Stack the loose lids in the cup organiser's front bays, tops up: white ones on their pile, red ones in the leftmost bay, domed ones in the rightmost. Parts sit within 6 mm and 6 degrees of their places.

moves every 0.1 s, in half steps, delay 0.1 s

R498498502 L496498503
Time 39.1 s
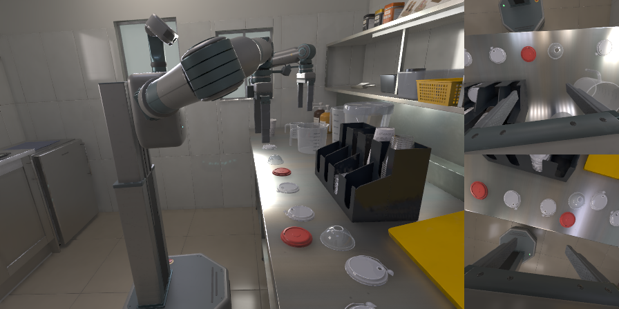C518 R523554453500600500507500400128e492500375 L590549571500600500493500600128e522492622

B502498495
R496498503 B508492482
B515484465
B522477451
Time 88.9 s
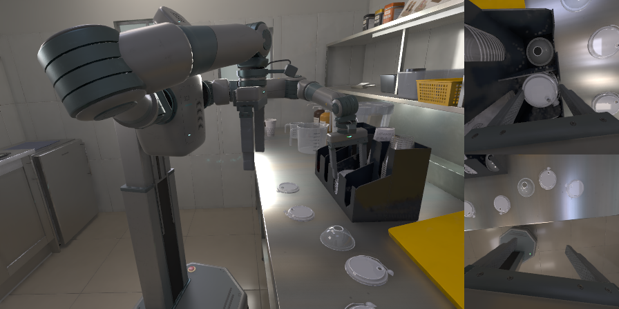C518 R513554397500600500473500404128e457500334 L608602475513599500401513502096e572520554

hold
hold
hold
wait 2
L498486502
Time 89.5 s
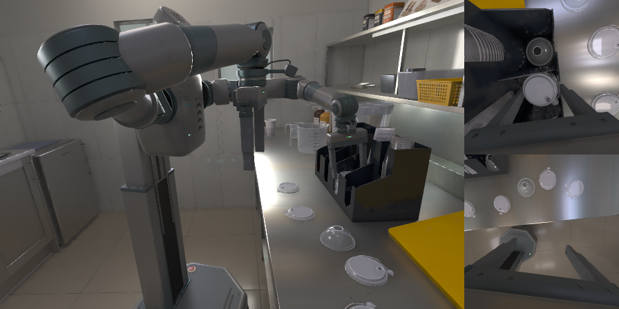C518 R513554397500600500473500404128e457500334 L608602475513599500401513502096e572520554

L496472503
L484450503
L468438505
L438446505
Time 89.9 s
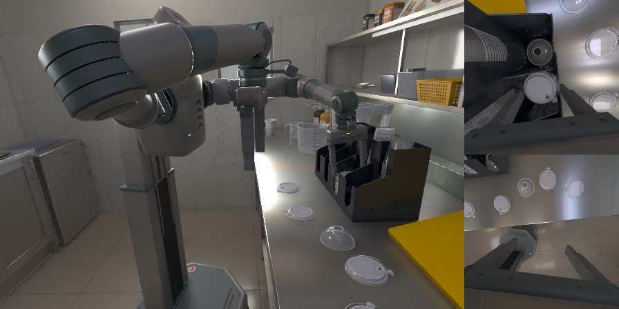C518 R513554397500600500473500404128e457500334 L607596475513599500401513502096e572516556

L411462504
L393482506e497478517
L387490507500500502514
L385494506
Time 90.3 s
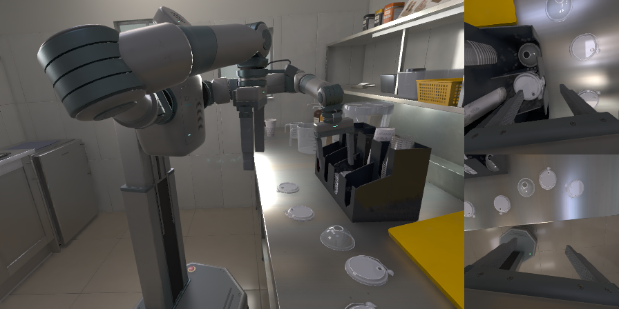C518 R513554397500600500473500404128e457500334 L591591475514599500401514502104e571512559

L382498504
L387508489500498502500
L394524471500492502500
L409548444499478504500
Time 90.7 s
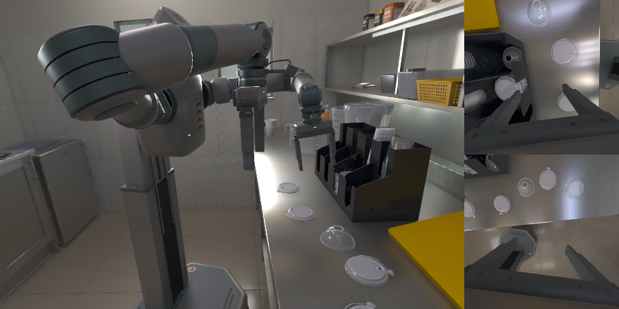C518 R513554397500600500473500404128e457500334 L573592473514599500401514501110e571512557

L421566423499464506500
L433574412499454506500
L441572412499448506500
L450562425497450505500
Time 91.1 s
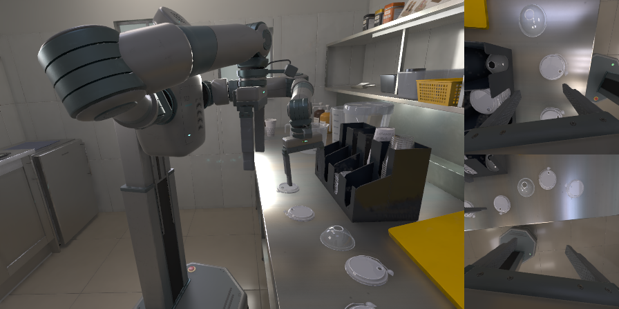C518 R513554396500600500473500404128e458500334 L562603460510599503403510478110e571520540

L459550439497456505500e487542427
Re504506499 L471536457496470503500
L480524472
L487514486498494500500
